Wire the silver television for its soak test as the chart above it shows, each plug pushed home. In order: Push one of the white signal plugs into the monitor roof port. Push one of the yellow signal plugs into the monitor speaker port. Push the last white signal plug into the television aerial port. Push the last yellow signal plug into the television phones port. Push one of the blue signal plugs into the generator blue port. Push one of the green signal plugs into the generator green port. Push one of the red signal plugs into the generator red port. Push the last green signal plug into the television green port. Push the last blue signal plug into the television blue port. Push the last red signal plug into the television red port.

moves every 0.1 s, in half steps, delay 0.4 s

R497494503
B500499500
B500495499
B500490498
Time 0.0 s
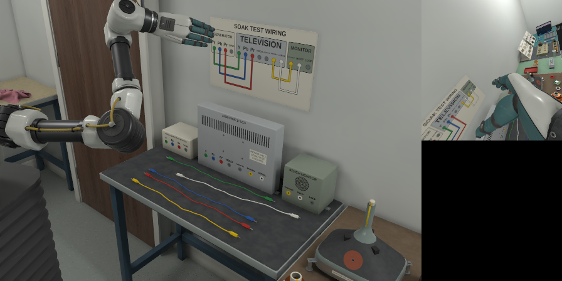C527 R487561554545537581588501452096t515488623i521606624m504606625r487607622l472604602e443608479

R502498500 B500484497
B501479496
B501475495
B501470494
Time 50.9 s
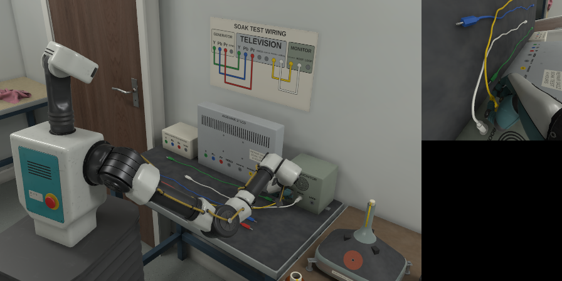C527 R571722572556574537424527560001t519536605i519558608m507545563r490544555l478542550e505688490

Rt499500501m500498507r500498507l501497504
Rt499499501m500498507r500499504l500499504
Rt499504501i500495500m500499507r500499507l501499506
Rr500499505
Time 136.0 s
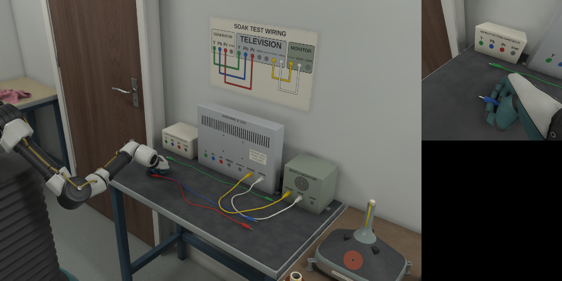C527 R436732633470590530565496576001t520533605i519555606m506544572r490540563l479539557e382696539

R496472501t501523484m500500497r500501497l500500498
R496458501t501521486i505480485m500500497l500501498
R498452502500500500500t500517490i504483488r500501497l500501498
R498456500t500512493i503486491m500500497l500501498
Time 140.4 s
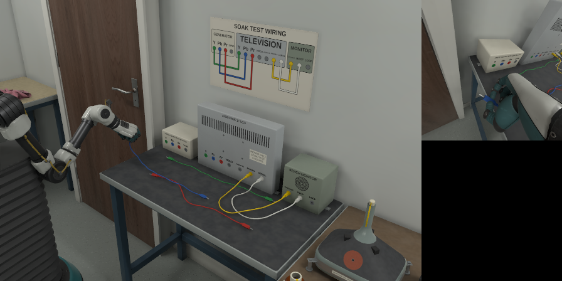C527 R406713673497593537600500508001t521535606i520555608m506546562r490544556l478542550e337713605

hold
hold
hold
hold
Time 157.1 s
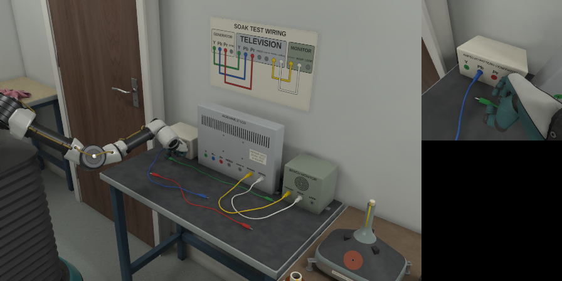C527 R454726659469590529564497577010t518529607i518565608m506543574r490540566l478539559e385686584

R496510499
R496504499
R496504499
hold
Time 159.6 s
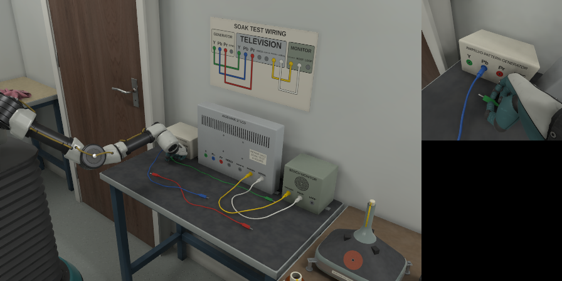C527 R453729661469590529562497578000t519535606i519555608m507544567r490540560l479540554e384687587

Rr499501499
hold
hold
Rr500502500
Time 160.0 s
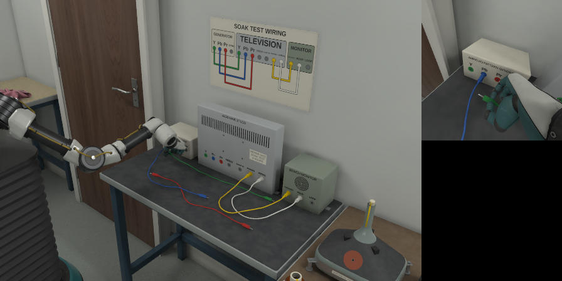C527 R452722659469591529562496578000t519535606i519555608m507544563r490541556l478541551e385687583

hold
hold
R489494502500504500500
R476492505498510500500
R457488511498520500500
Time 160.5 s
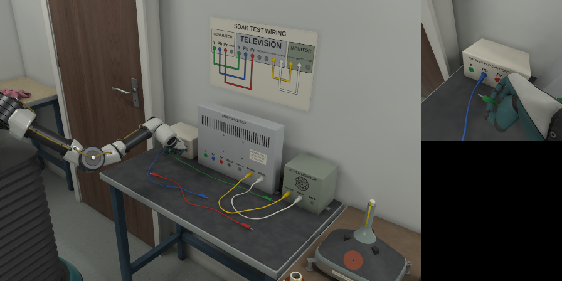C527 R452723659469590529562496578000t519534606i519555608m507545563r490543556l478541551e385687583

R437484517498530500500
R421482521498536500500t501512493i503487491
R415480522498538502500t501515491i503485489
R415480524498538502500t501517490i504483488
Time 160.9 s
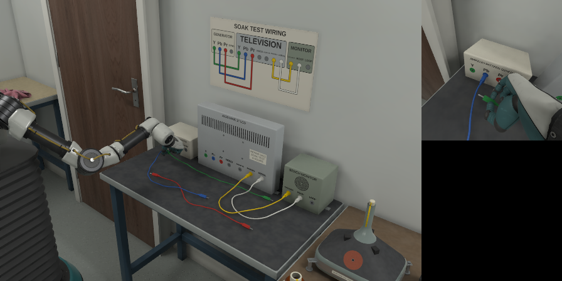C527 R448722660471591530568497573000t519535606i519555608m507545563r490543556l478541551e382690579

R419480523496538501500t501519488i504481486
R421480523496540501500t502522486i505479483
R419480523496540501500t502524484i505477481
R419482523496538499500
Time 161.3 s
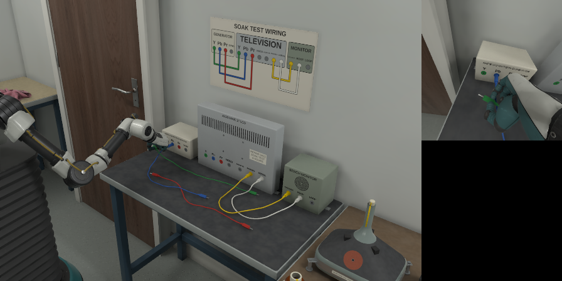C527 R432718665480591535585498553000t519535606i519555609m507545563r490543556l478541551e370702577

R421482523496538499500
R432484520498532502500
R447486515498524502500
R470492508498512502500
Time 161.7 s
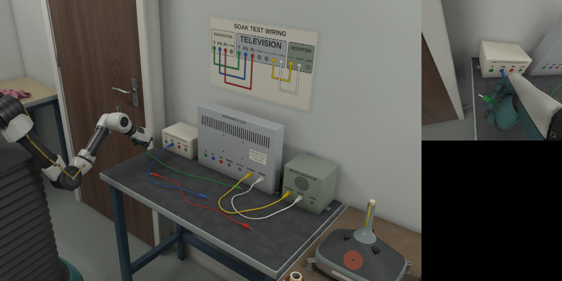C527 R416715670490592538596499527000t519535606i519555609m507545563r490543556l478541551e351712592

R487496503498504500500t502519487i505480484m500501499r500500499l500501500
R496498501498500500500t501515491i503484488m500501498r500501498l500501499
Rt501510494i503487491
Ri503488492r500500499
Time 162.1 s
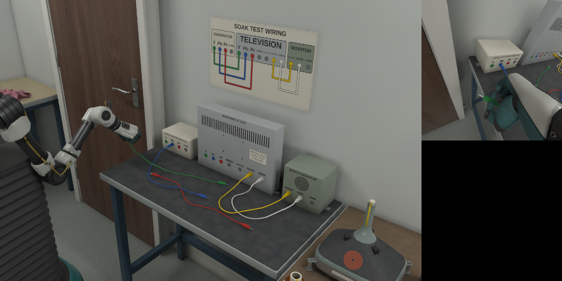C527 R406713673497592538600500509000t519535606i519555609m507545563r490543556l478541551e337713603

Rm500500501
hold
R498498502
hold
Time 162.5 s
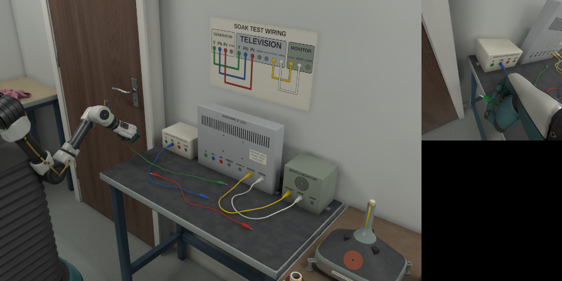C527 R405713673497593537600500508001t519535606i518555609m507546561r490544555l478542550e335713606

hold
hold
hold
hold
B504499500
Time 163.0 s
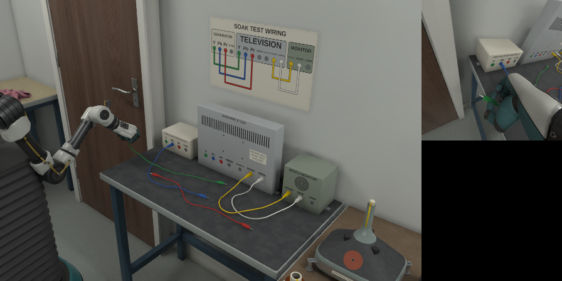C527 R405713673497593537600500509001t519535606i518555609m507546562r490543555l478542550e335713606

R498496500 B512497499
B521495499
B523495499
B516497499
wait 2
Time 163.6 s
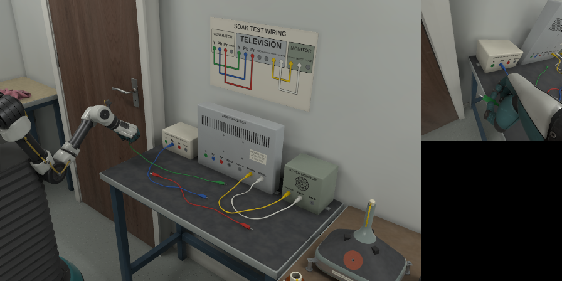C527 R407712675497593538600500508001t519535606i518555609m507546562r490543555l478542550e338713609

Rt500510495i503488491r500500501l501499501
hold
hold
hold
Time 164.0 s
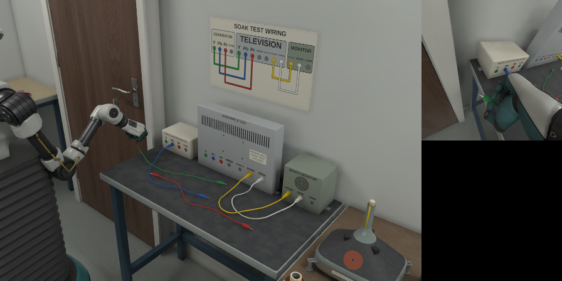C527 R412713680497593537600500508001t519535606i518555609m507546562r490543555l478542550e341713612

hold
hold
hold
hold
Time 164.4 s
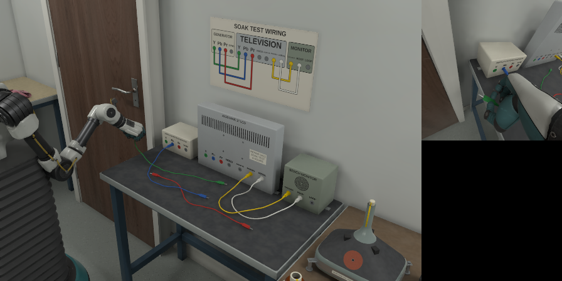C527 R411713679497593537600500508001t519534606i519555608m507546562r490543556l478541551e341713612

hold
hold
hold
hold
